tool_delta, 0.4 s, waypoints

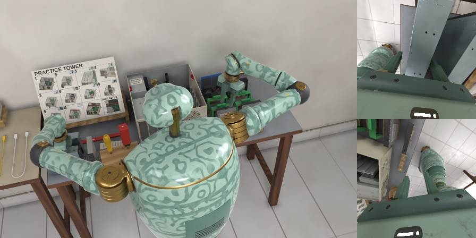R 153 1158 1261, -15 98 -14, 74 1 -67, 38. L -611 1344 1140, -3 100 0, -13 0 99, 72. Base. Camera 2238, -4 70 71, 100 6 0

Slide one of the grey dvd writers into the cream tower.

R500500500 L500500506500500500500 B500500500
